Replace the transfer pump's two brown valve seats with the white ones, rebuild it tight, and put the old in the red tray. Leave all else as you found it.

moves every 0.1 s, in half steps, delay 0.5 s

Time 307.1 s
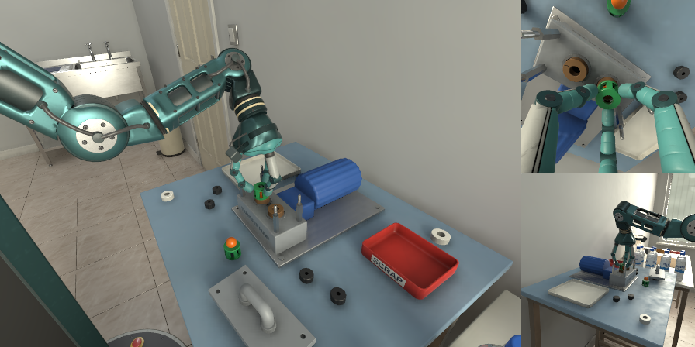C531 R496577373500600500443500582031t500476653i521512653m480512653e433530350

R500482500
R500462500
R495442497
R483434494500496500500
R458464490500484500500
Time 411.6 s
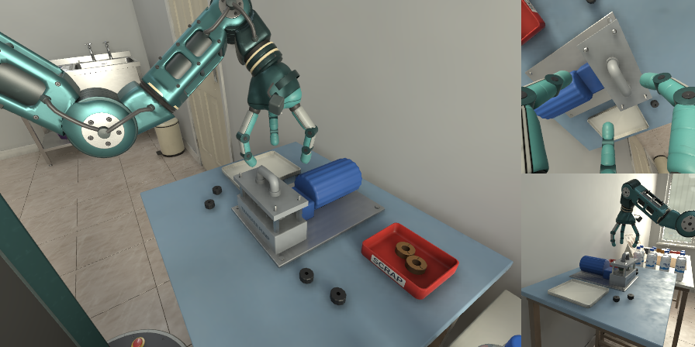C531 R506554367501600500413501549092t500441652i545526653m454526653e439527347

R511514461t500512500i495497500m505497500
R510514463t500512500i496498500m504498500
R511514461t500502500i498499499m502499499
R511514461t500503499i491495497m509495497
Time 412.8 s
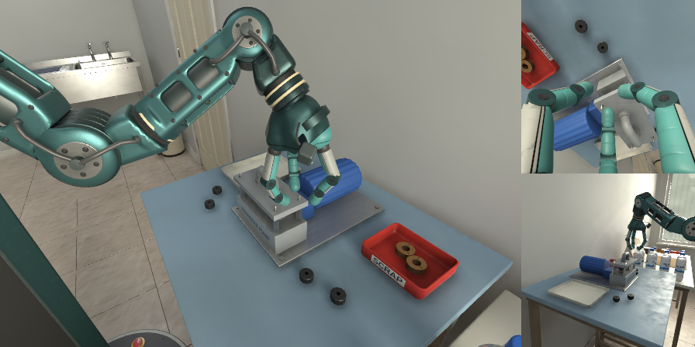C531 R513562341500600500413500549036t500470652i521512652m479512652e440531333

R503540490
R502542496
R501542498
R500542500
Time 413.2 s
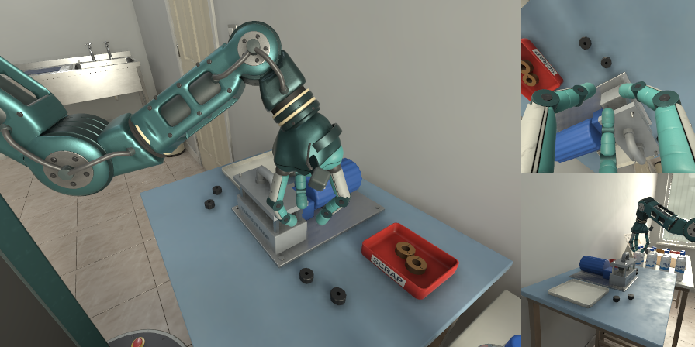C531 R515566333500600500413500549035t500473652i522513652m478513652e439532330

R500542500
R498542499
R498542499
R500540500
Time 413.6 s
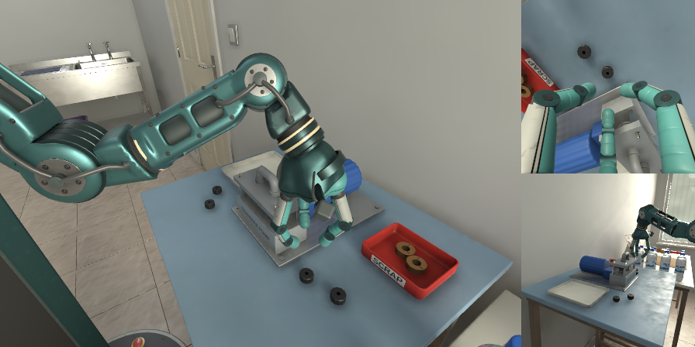C531 R516574331500600500413500549037t500473653i523513652m477513652e438533328

R502536501
R500522500
R500508500
hold
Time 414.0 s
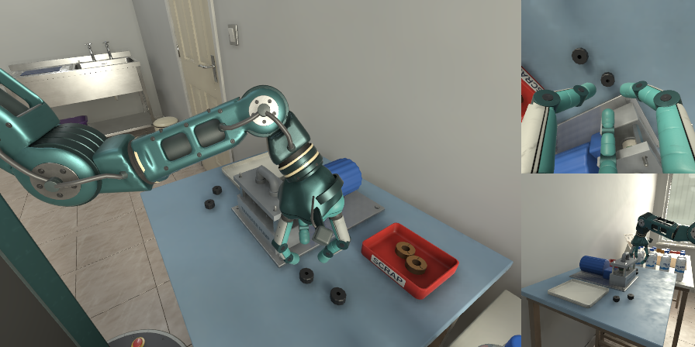C531 R516584331500600500413500549037t500473653i523513652m477513652e436534328

hold
R500514500
R501530498
R501532498
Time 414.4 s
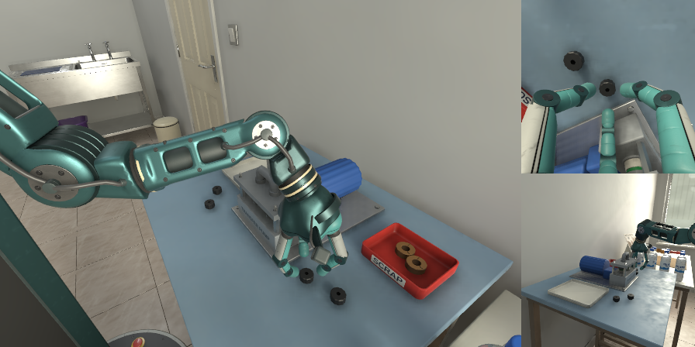C531 R516591331500600500413500549037t500473653i523513652m477513652e436535327

R500524500
R500514500
hold
hold
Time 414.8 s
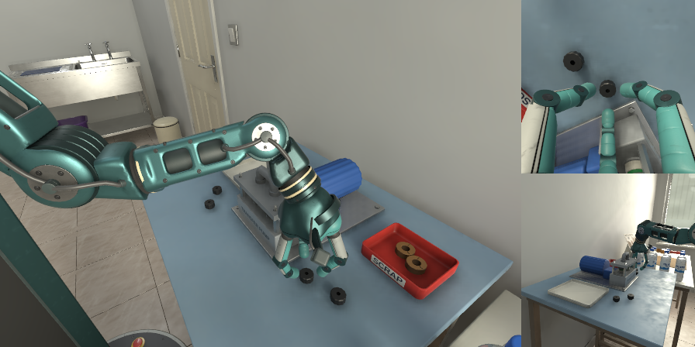C531 R516593331500600500413500549037t500473653i523513652m477513652e436535328

Rt500503500i498499500m502499500
Rt500505500i496498500m504498500
Rt500505500
Rt500505500i496498500m504498500
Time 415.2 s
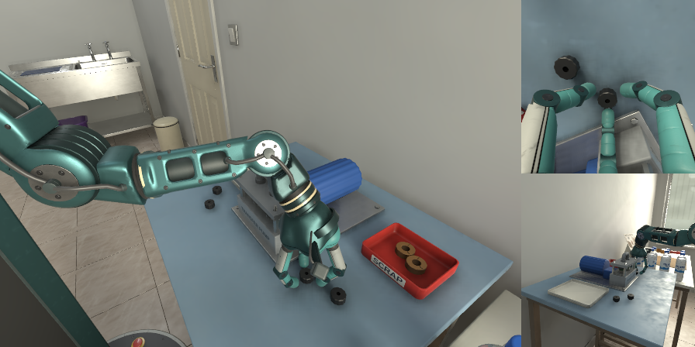C531 R516598330500600500413500549037t500473653i523513652m477513652e436535327

Rt500505500i496498500m504498500
Rt500505500i496498500m504498500
Rt500506500i496498500m504498500
Rt500502499i498499499m502499499
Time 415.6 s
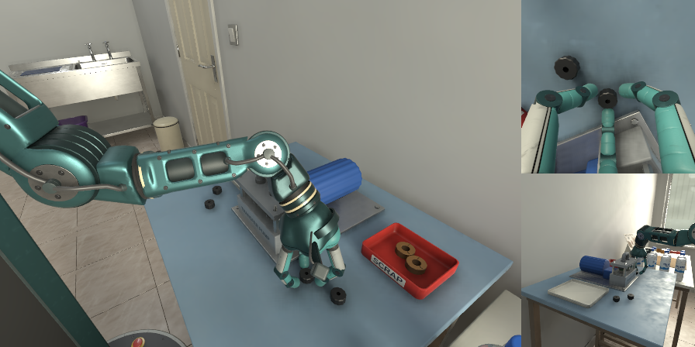C531 R516598330500600500413500549031t500476653i521512652m479512652e436535327

Rt500506497i493496496m507496496
Rt500509495i487493493m513493493
R500498500t500511495i486492493m514492493
R500480500
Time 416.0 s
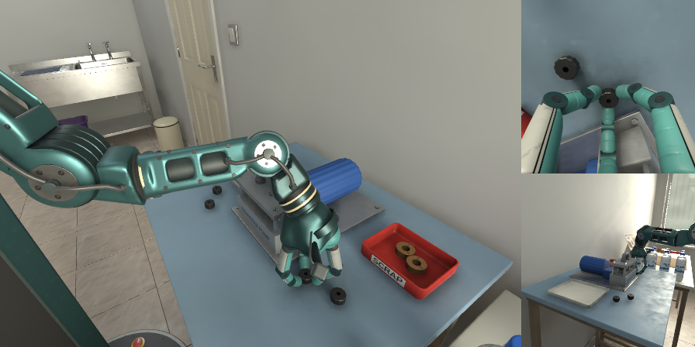C531 R516598330500600500413500549023t500481653i518510653m482510653e436535327

R499460502500498500500t500510495
R495434504500496500500
R493416510500492500500
R485408521499484502500
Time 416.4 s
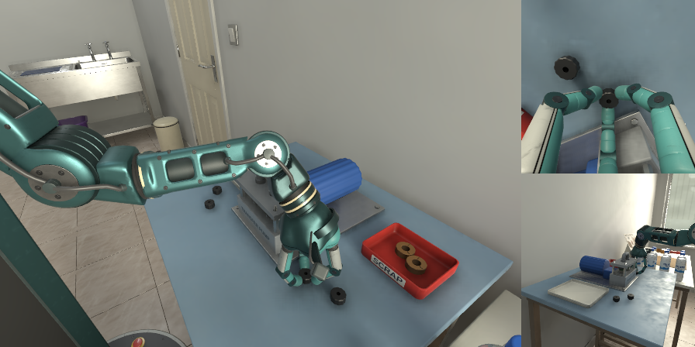C531 R516598330500600500413500549020t500483652i516510652m484510652e436535327

R476408533499476502500
R471420539502470501500
R467432544502466501500
R465442547499464502500
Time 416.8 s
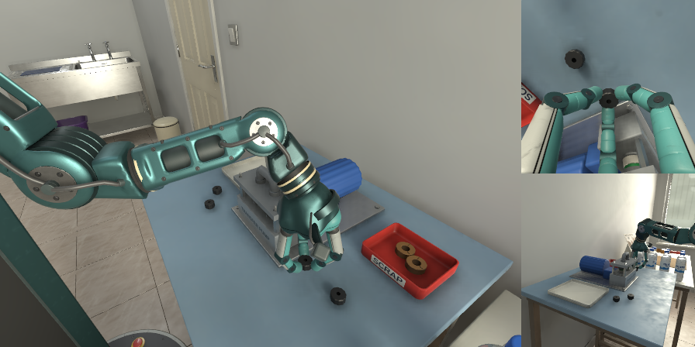C531 R515587331501600500412501547020t500483652i516509652m484509652e435535327

R467450546499464502500
R476476535501474503500
R485504521502484501500
R493512510500492500500
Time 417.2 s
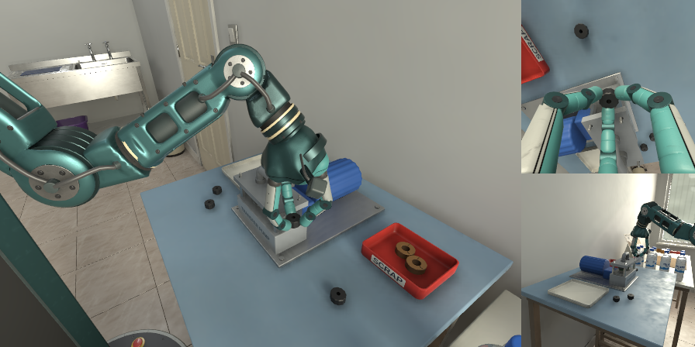C531 R510569338500600500404500529020t500483652i516509652m484509652e434536329

hold
R500500500502500501500
hold
hold
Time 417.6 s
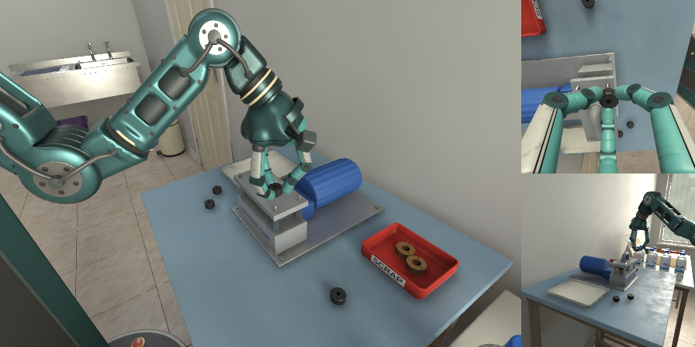C531 R504561347500600500400500507020t500483652i516509652m484509652e432536332

R503512499
R504522500
R504524500
R502522501
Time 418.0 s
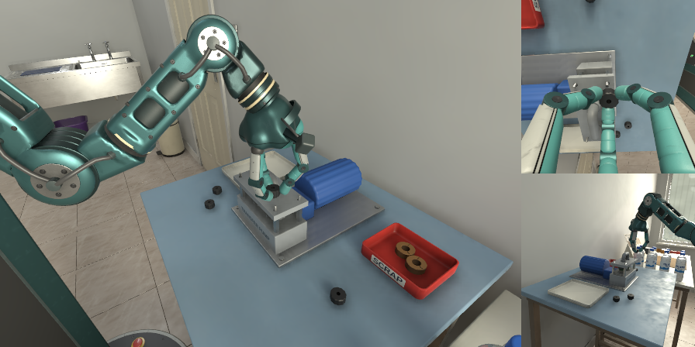C531 R503562348500600500400500504020t500483652i516509652m484509652e431537332

R500518500
R500514500
R500510500
R498508499498506499500
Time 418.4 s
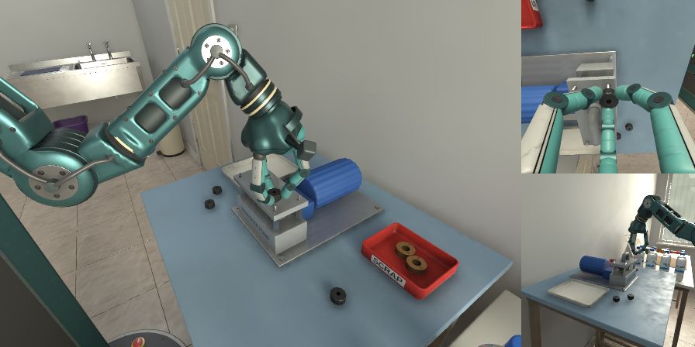C531 R504565348499600500400499504020t500483652i516509652m484509652e430537331

R498504499498532499500
R500502500500560500500
R500500500500574500500
R500500500500576500500
